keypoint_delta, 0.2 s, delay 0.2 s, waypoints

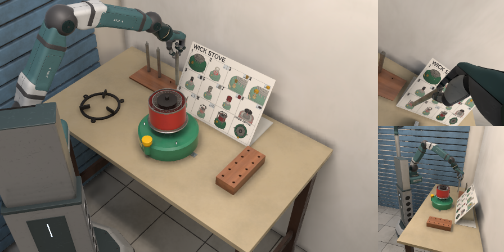R -50 1125 1562, 3 100 2, 79 -4 61, 3, tips 15 33 124, 16 59 126, 7 45 63. Base. Camera 1427, 0 70 71, 100 0 0

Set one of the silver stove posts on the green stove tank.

R510476445503500504498501496t501515495i502485495m500500500 B500500500
